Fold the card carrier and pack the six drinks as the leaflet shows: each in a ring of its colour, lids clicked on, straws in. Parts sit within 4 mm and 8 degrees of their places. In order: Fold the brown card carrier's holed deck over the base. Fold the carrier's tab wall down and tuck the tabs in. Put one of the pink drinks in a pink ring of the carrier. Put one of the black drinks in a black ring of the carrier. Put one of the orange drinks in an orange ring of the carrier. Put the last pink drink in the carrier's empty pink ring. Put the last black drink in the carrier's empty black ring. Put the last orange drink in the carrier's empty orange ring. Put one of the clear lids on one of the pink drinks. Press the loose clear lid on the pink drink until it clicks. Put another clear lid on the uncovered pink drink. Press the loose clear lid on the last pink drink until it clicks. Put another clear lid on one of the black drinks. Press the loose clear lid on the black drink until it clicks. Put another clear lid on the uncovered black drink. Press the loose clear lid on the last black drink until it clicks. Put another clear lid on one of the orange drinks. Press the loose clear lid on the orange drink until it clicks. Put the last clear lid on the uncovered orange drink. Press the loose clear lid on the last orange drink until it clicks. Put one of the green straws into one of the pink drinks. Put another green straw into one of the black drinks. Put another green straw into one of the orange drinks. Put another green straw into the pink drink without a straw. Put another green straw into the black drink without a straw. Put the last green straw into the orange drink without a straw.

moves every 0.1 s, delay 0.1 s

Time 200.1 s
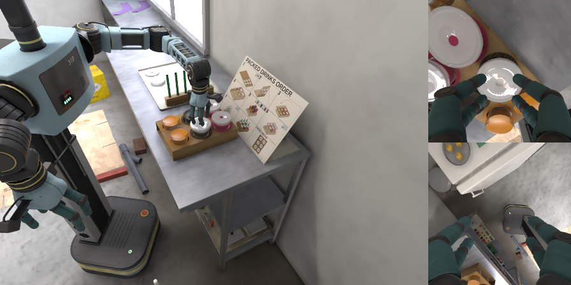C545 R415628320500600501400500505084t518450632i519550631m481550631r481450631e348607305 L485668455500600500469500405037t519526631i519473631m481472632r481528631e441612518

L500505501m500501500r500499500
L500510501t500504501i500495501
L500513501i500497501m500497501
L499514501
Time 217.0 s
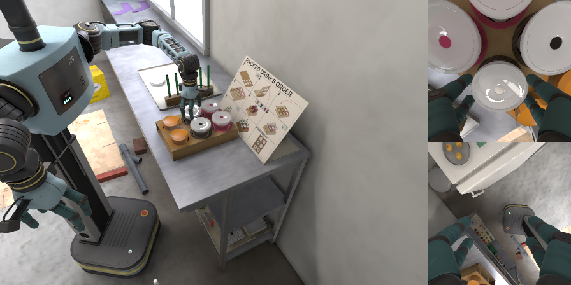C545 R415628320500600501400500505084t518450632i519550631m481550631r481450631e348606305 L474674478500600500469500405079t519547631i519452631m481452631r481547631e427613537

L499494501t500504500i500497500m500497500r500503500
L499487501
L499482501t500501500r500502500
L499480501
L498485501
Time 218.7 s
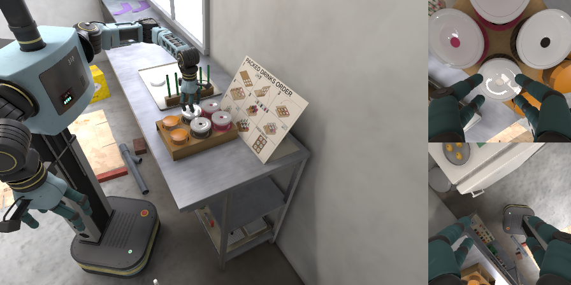C545 R415628320500600501400500505084t518450632i519550631m481550631r481450631e348607305 L474668478500600500468500405043t519528631i519470631m481470631r481530631e427611538

Lt500497500i500505500m500505500r500495500
Lt500486497i500520495m500519495r500480495
L499500501t500502501i500497501m500497501r500503501
L500505500
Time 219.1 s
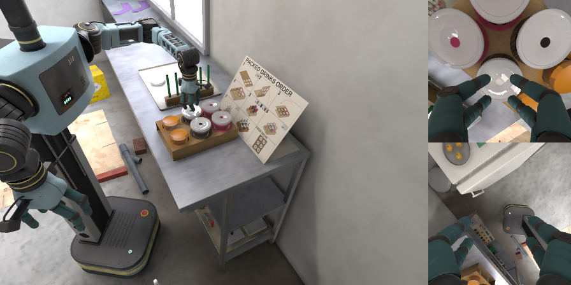C545 R415628320500600501400500505084t518450632i519550631m481550631r481450631e348607305 L474668478500600500468500405020t519519630i519483629m481483629r481517629e427611538

L500511500
L500514500
L499515500
L499514500
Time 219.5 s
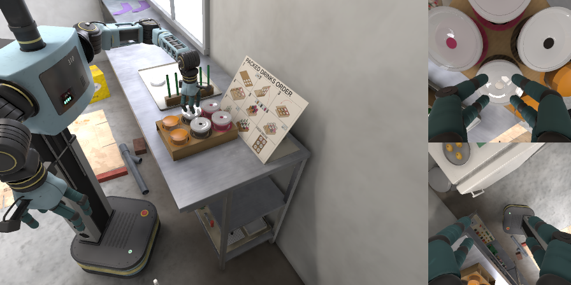C545 R415628320500600501400500505084t518450632i519550631m481550631r481450631e348607305 L475672478500600500468500405034t519525631i519475631m481476631r481525631e427613537

L499513501
L499514501
L499512501m500500501
L499506502m500500501r500502501
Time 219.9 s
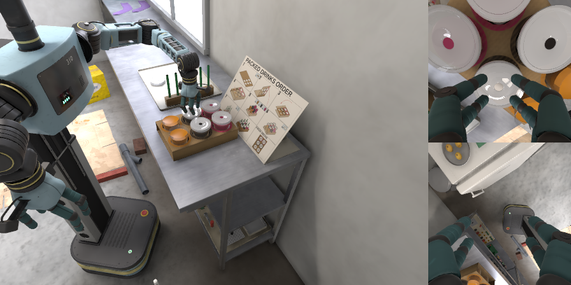C545 R414628320500600501400500505084t518450632i519550631m481550631r481450631e348606305 L475672477501600500468500405034t519524630i519474631m481475630r481524630e427613537

L500499502t499502501
L500492502i500501501r500503502
L499486502m500500501
L498485501r500501501
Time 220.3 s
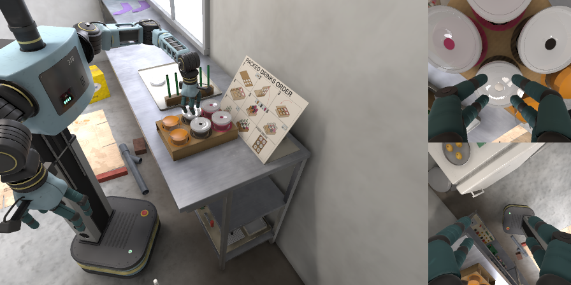C545 R415628320500600501400500505084t518450632i519550631m481550631r481450631e348607305 L475671478500600500468500405035t518526631i519475631m481475631r481526632e427612537

Lr500499500
Lt501499500
Lr500499499
hold
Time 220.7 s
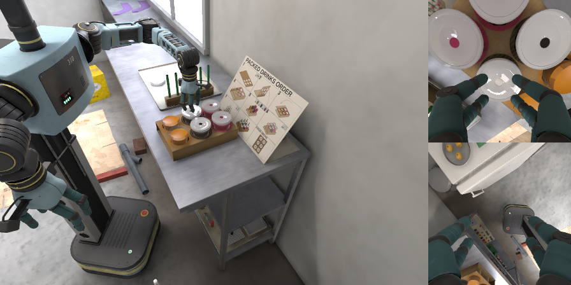C545 R415628320500600501400500506084t518450632i519550631m481550631r481450631e348607305 L474668478500600500468500405034t519525631i519475632m481475632r481525632e427612538

hold
L499489501t500505500i500495500m500495500r500505500
L497478503t500517500i500483500m500483500r500517500
L493463511t500528500i500472500m500472500r500528500
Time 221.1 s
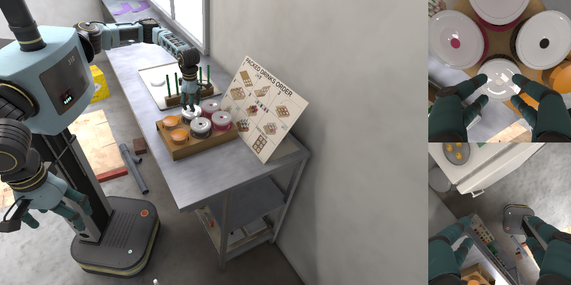C545 R415628320500600501400500505084t518450632i519550631m481550631r481450631e348607305 L475666478500600500468500405044t519530632i519471632m481470632r481530631e427611538

L487454521
L479458536500499500500i500484499m500484499
L471468550
L465481560
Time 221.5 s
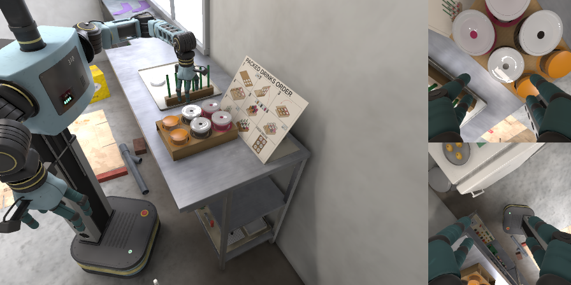C545 R415628320500600501400500505084t518450632i519550631m481550631r481450631e348607305 L470653487500600500469500405090t519553631i519447632m481447632r481553631e420606545

L462491565500498500500
L460497566r500501500
L460499567500498501500
L460499566
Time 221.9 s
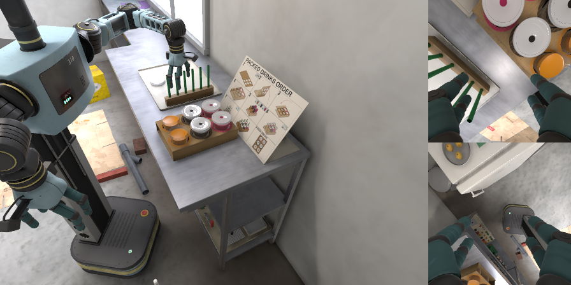C545 R415628320500600501400500505084t518450632i519550631m481550631r481450631e348606305 L458651507501600499471500404091t519553631i519446631m481446631r481554631e398601555

L460499567501498501500e427485510
L460500567e429486503
L460500566
L460502566500499501500
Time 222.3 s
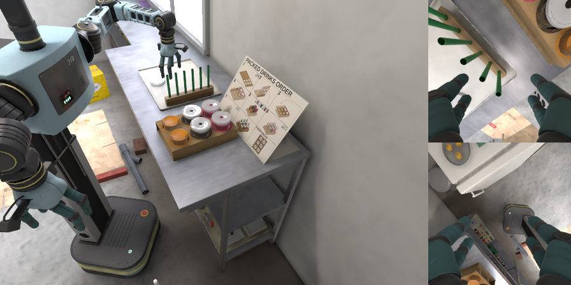C545 R415628320500600501400500505084t518450632i519550631m481550631r481450631e348606305 L446651528501600500472500404091t519553631i519446631m481446631r481554631e375596557

L460505566500498501500
L461511565
L462518563e458495487
L464527561501499500500
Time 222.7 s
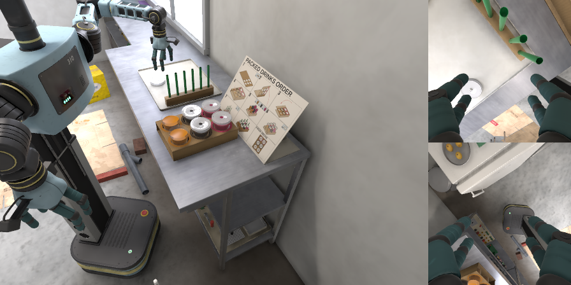C545 R415628320500600501400500505084t518450632i519550631m481550631r481450631e348606305 L434654548500600499473499404091t519553631i519446631m481446631r481554631e359592554

L466536557
L469545552
L472551547
L475555542e498507500
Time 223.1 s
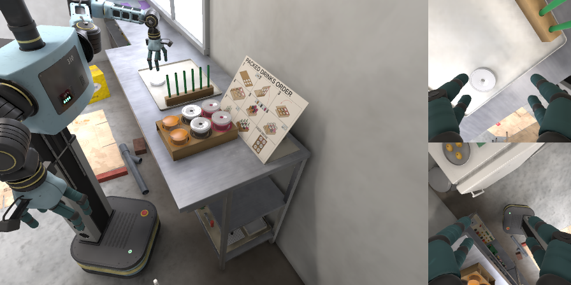C545 R415628320500600501400500505084t518450632i519550631m481550631r481450631e348606305 L425666565500600499474499403091t519553631i519446631m481446631r481554631e352592551

L477554538
L482546530
L486535522
L492521513
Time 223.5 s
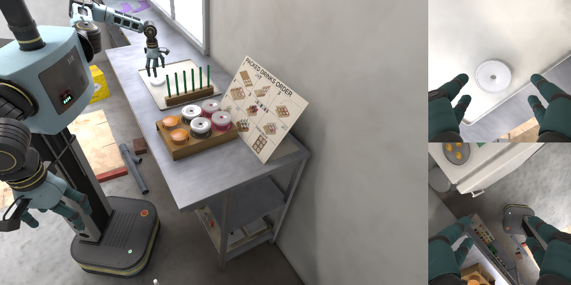C545 R415628320500600500400500505084t518450632i519550631m481550631r481450631e348606305 L419682575500600499474499403091t519553631i519446631m481446631r481554631e353595552

L495510507
hold
hold
hold
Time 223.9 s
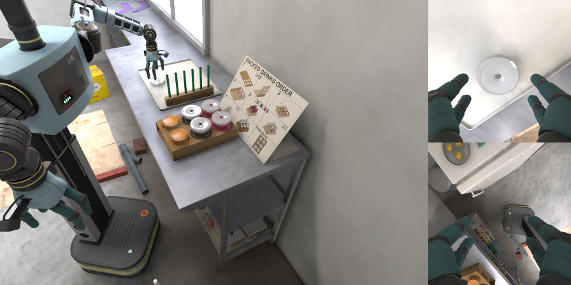C545 R415628320500600500400500505084t518450632i519550631m481550631r481450631e348606305 L418684577500600500474500403091t519553631i519446631m481446631r481554631e354595552

L500500500
hold
L501503500
L501509501
L501517502
L501525501
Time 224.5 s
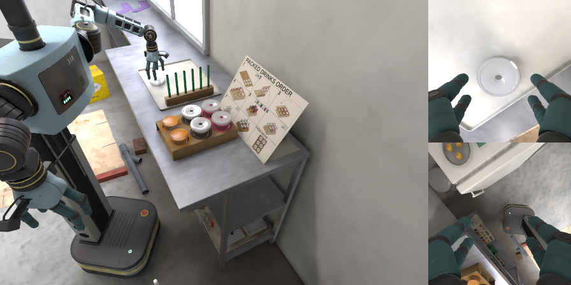C545 R415628320500600500400500505084t518450632i519550631m481550631r481450631e348606305 L418687578500600500474500403091t519553631i519446631m481446631r481554631e355595553

L501527501e512510505
L500525500
L500518500
hold
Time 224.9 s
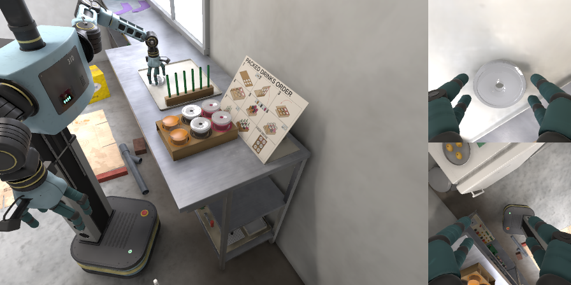C545 R415628320500600500400500505084t518450632i519550631m481550631r481450631e348606305 L418695578500600500474500403091t519553631i519446631m481446631r481554631e359598554

hold
L499501500
hold
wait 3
L500500498
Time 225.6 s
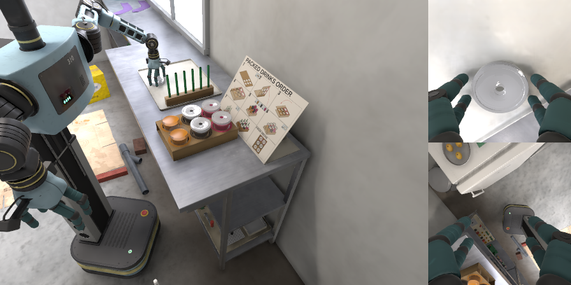C545 R415628320500600500400500505084t518450632i519550631m481550631r481450631e348606305 L418696578500600500474500403091t519553631i519446631m481446631r481554631e359598555

hold
hold
hold
hold
Lt500495500i500505500m500505500r500494500
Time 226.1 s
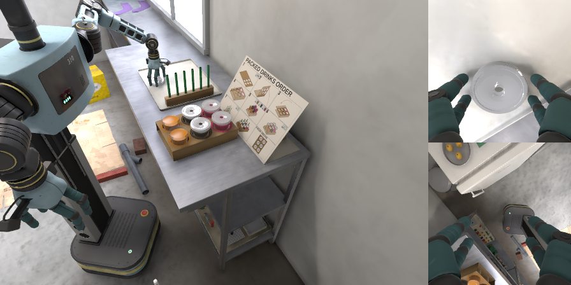C545 R415628320500600500400500505084t518450632i519550631m481550631r481450631e348606305 L418696578500600500474500403091t519553631i519446631m481446631r481554631e359598555

Lt500489500i500511500m500511500r500488500
Lt500489500i500511500m500511500
Lt500489500i500511500m500511500r500489500
Lt499500500i500502500m500502500r500498500
Lt500498500i500505500m500505500r500495500
hold
Lm500506501
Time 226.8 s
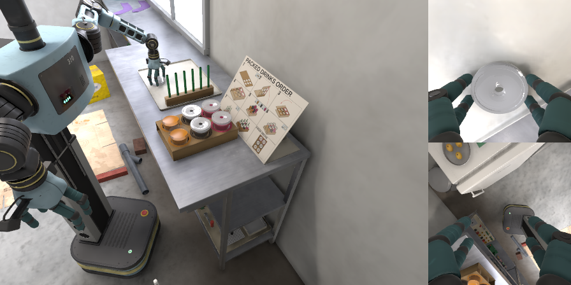C545 R415628320500600500400500505084t518450632i519550631m481550631r481450631e348606305 L418696578500600500474500403077t519546631i519453631m481452631r481547631e359598555

Li500504501
hold
hold
L500489500
L500477500
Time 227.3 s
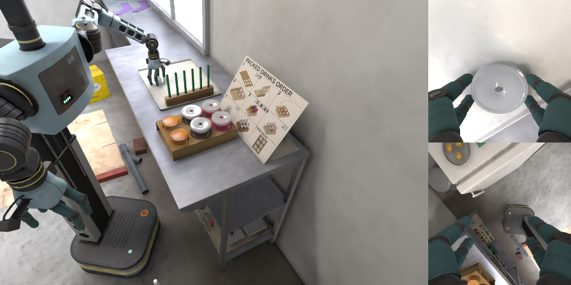C545 R415628320500600500400500505084t518450632i519550631m481550631r481450631e348606305 L418695578500600500474500403077t519546631i519453632m481452631r481547631e359598555

L499458500
L499444499e479488491
L501432495e478488490
L503427490e480489490
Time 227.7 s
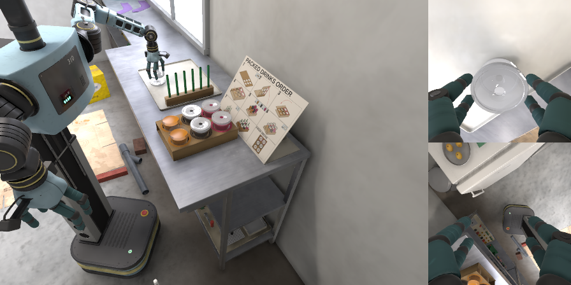C545 R415628320500600500400500505084t518450632i519550631m481550631r481450631e348606305 L419680577500600500474500403077t519546631i519453632m481452631r481547631e353594552

L508428480e486488492
L512434470e491489494
L518445457e498493498
L523457446e505495502
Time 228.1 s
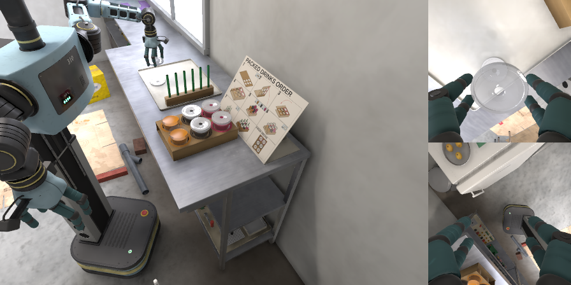C545 R415628320500600500400500505084t518450632i519550631m481550631r481450631e348606305 L422659569501600500474501403077t519546631i519453632m481452631r481547631e349591550

L527471438e516500507
L529482432499501501500
L530491430
L530496428499501500500
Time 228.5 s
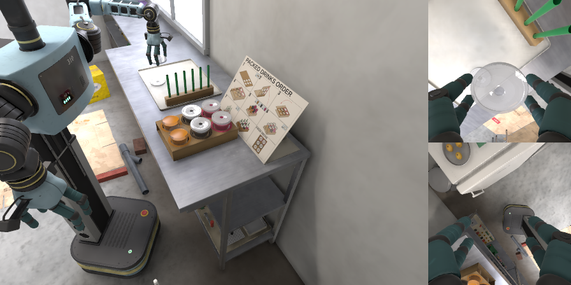C545 R415628320500600500400500505084t518450632i519550631m481550631r481450631e348606305 L431652549500600501473501404077t519546631i519453632m481452631r481547631e355591552

L530499428
L530500427499501499500
L528500426
L527500426499501500500
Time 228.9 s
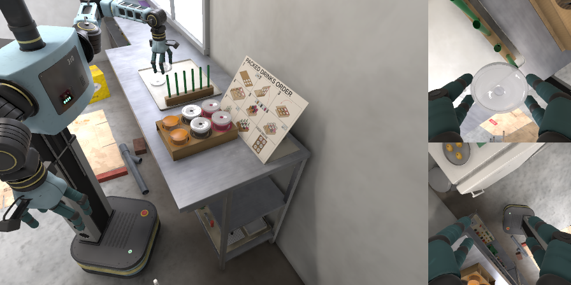C545 R415628320500600500400500505084t518450632i519550631m481550631r481450631e348606305 L440651527500600501473501404077t519546631i519453632m481452631r481547631e370593557

L525500425
L523500424499501500500
L520500423499501499500
L518499423
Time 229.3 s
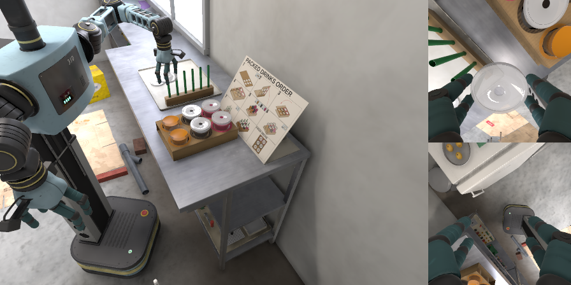C545 R415628320500600500400500505084t518450632i519550631m481550631r481450631e348606305 L448651504499600501472500404077t519546631i519453632m481452631r481547631e393599556

L515499423499501499500e577521471
L513499423e575518463
L511499423
L510500423
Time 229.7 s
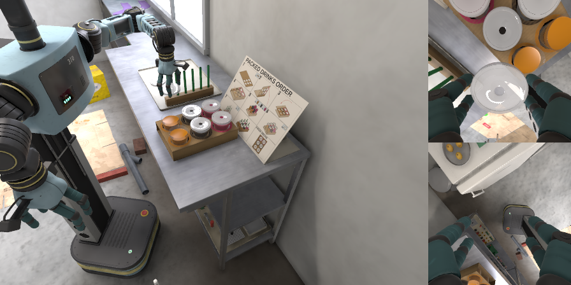C545 R415628320500600500400500505084t518450632i519550631m481550631r481450631e348606305 L453651480499600501471500404077t519546631i519453632m481452631r481547631e417606546

L510500423499501499500
L509502424
L508512430
L506524440
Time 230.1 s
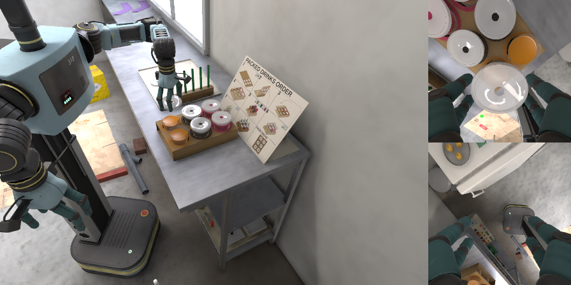C545 R415628320500600500400500505084t518450632i519550631m481550631r481450631e348607305 L457652456500600501470500405077t519546631i519453632m481452631r481547631e435610528

L504531459
L502531477
L500522492
hold
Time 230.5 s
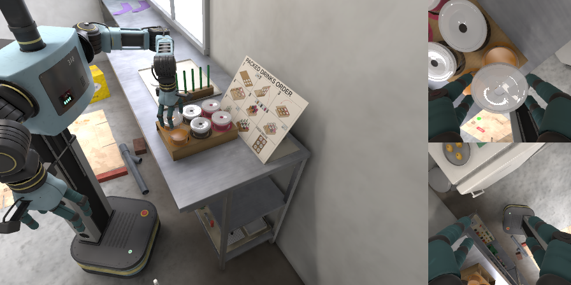C545 R415628320500600501400500505084t518450632i519550631m481550631r481450631e348607305 L458661445500600500470500405077t519546631i519453632m481452631r481547631e440614519

L499505501
L499502501500501500500
hold
hold
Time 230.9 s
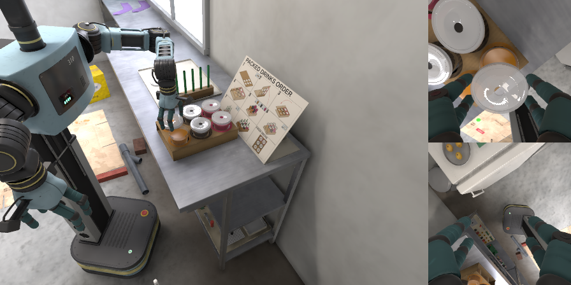C545 R415628320500600501400500505084t518450632i519550631m481550631r481450631e348607305 L458663445500600500470500405077t519546631i519453632m481452631r481547631e440615519

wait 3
L499499502
hold
L499499502
hold
hold
L505506500
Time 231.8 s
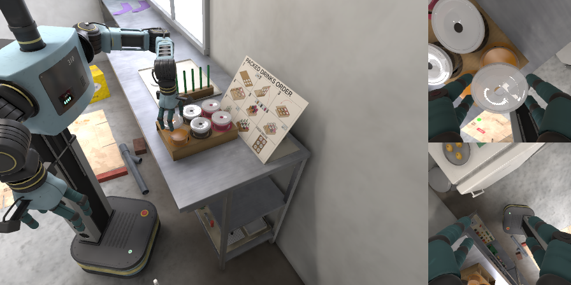C545 R415628320500600501400500505084t518450632i519550631m481550631r481450631e348607305 L458663445500600500469500405077t519546631i519453632m481452631r481547631e440615520

L511514498
L515524497
L515531497
L511530499
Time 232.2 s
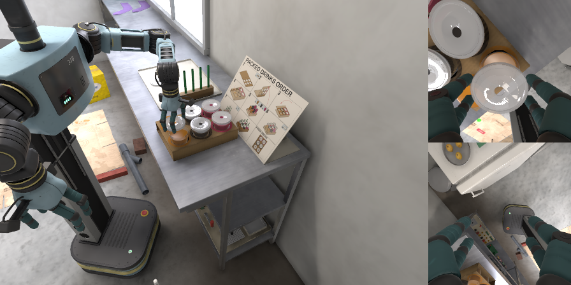C545 R415628320500600501400500505084t518450632i519550631m481550631r481450631e348607305 L461667445499600500469500405077t519546631i519453632m481452631r481547631e440617518

L505524500
L501515501
hold
L499503501
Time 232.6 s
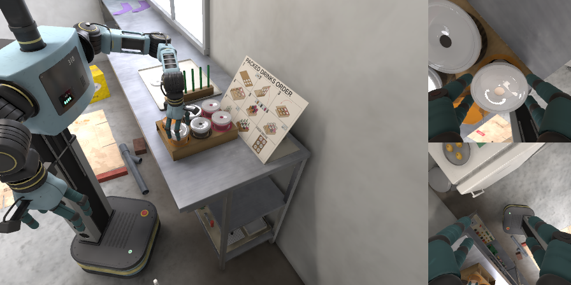C545 R415628320500600501400500505084t518450632i519550631m481550631r481450631e348607305 L463675444500600500469500405077t519546631i519453632m481452631r481547631e440619517

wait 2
Lt500499500i500502500m500503500r500497500
Lt500501500i500501500m500501500r500501500
Lt500502500i500498500m500498500r500502500
L499499501500501500500t500503500i500497500m500497500r500503500
L499493501
L499486501t500503500i500499500m500499500r500502500
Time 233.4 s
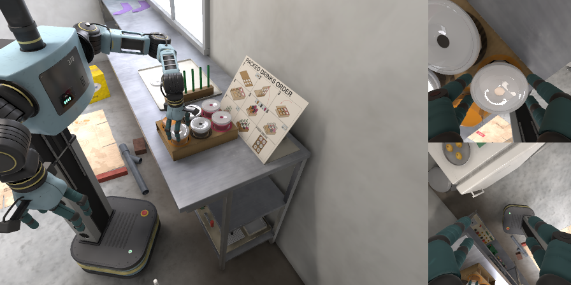C545 R415628320500600501400500505084t518450632i519550631m481550631r481450631e348607305 L463675444500600500469500405081t519548631i519451632m481450631r481549631e440619517

L499481501m500501500
L499480501m500501500
L499485501i500499500
hold
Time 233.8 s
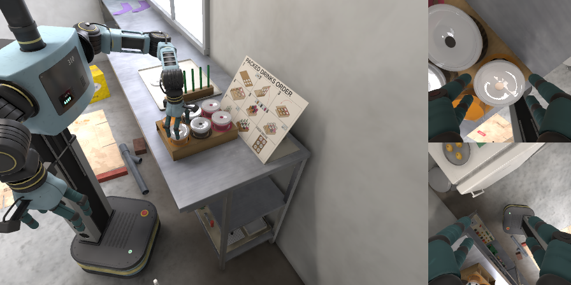C545 R415628320500600501400500505084t518450632i519550631m481550631r481450631e348607305 L463670444500600500468500405084t519550631i519450632m481450631r481550631e440617517

Lt499500500
hold
hold
Lt500494500i500504499m500505500r500493500
Lt500488500i500510499m500511500r500487500
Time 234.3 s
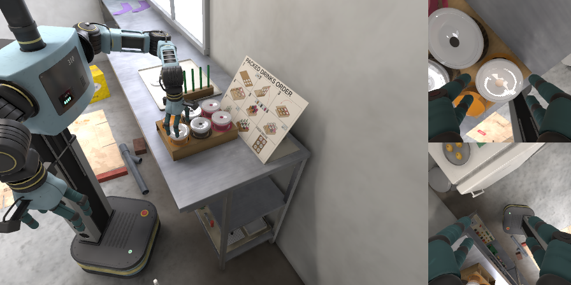C545 R415628320500600501400500505084t518450632i519550631m481550631r481450631e348607305 L463668444500600501469500405084t518550631i519450632m481450631r481550631e440617517

Lt500488500i500511500m500511500
Lt500488500i500512500m500511500r500488500
Lt500488500i500512500m500511500r500488500
Lt500488500i500512500m500512500r500488500
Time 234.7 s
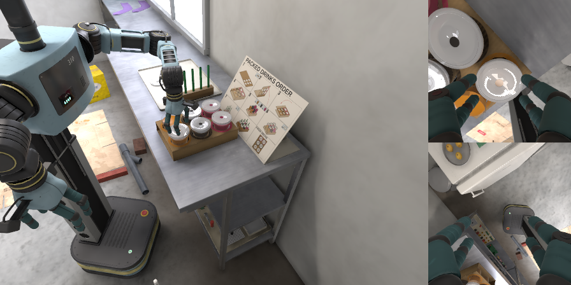C545 R415628320500600501400500505084t518450632i519550631m481550631r481450631e348607305 L463668444500600501469500405058t518536631i519462631m481462631r481537631e440617517

Lt500495500i500511500m500512500r500490500
Lt500495500i500505500m500505500r500495500
Lt500499500r500499500
Lt500489497i500514496m500514496r500486496
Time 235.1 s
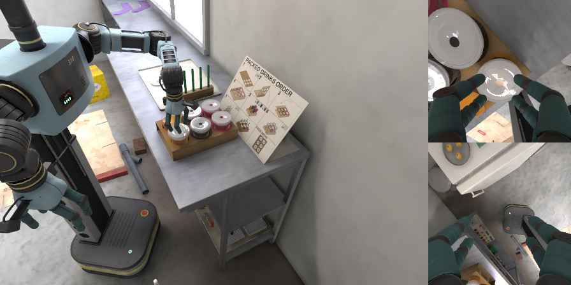C545 R415628320500600501400500505084t518450632i519550631m481550631r481450631e348607305 L463668444500600501469500405038t518527631i519472631m481472632r481527631e440617517

L499500501t500498500i500502500m500503500r500498500
L499504501t500489497i500516495m500517495r500484495
L499509502t500504501i500496501m500496501r500505501
L499513502
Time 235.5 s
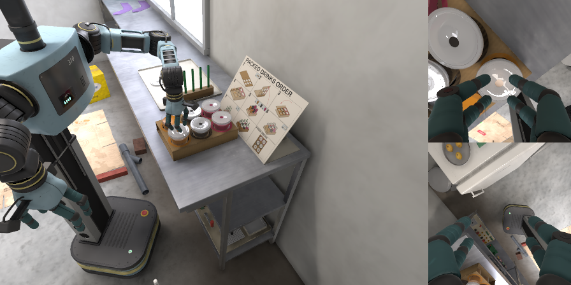C545 R415628320500600501400500505084t518450632i519550631m481550631r481450631e348607305 L463669444500600500468500405020t518519629i519483629m481483629r481517629e440617517

L499514502
L499515501
L499514501r500502501
hold
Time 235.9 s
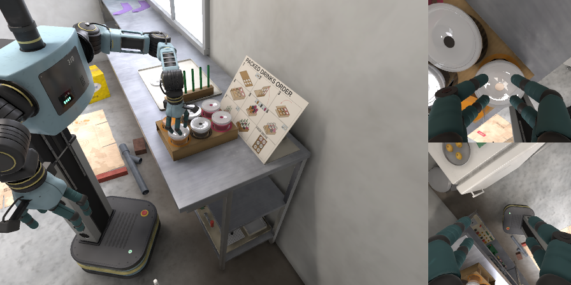C545 R414628320500600501400500505084t518450632i519550631m481550631r481450631e348606305 L463672444500600500469500405032t518524630i519476630m481476630r481524630e440618517

Li500499501m500498501
L500506502t500502501
L500499502t500503501
L500491502r500503501
